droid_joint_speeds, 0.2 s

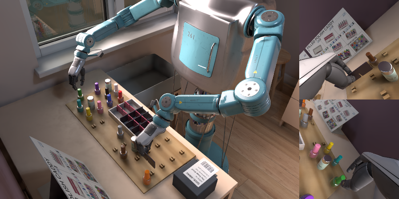R joints 32 50 -32 81 64 -47 -14, 537 -369 105, 5 2 -100, 92 39 5, 17, tips 15 24 125, 15 69 126, 7 43 74. L joints 72 32 -102 93 23 -63 93, 536 151 92, 8 1 -100, -99 -10 -8, 0, tips 15 -38 124, 17 -52 125, 7 -44 64. Torso joints 397. Base. Camera 947 677 922, -49 -59 -64, -78 63 1

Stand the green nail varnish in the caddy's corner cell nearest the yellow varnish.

[0.00, 0.00, 0.00, 0.00, 0.01, 0.00, 0.00, 0.83, 0.000, 0.000, 0.000, 0.000, 0.000, 0.000, 0.000, 0.000, 0.000, 0.28, 0.05, -0.03, 0.39, 0.20, -0.01, -0.28, 1.00, 0.000, 0.000, 0.000, 0.000, 0.000, 0.000, 0.000, -0.005, -0.008, -0.002, 0.000, 0.000, 0.00]
